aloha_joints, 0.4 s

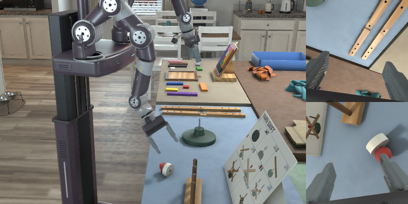R joints -7 46 79 67 14 -50 -127, 402 -187 115, 61 -11 -78, -69 -55 -46, 78. L joints 30 13 32 113 5 4 -5, 388 378 364, 28 16 -95, -50 87 0, 94. Torso joints 927. Base. Camera 784 -1507 808, -30 89 -34, 95 32 0
[0.527, 0.220, 0.559, 1.972, 0.079, 0.067, -0.084, 1.00, -0.127, 0.795, 1.376, 1.168, 0.251, -0.864, -2.220, 0.83, 0.927, 0.000, 0.000, 0.000]

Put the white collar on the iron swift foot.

[0.527, 0.220, 0.559, 1.972, 0.078, 0.066, -0.083, 1.00, -0.170, 1.018, 1.321, 1.064, 0.423, -0.997, -2.785, 0.83, 0.927, 0.000, 0.000, 0.000]
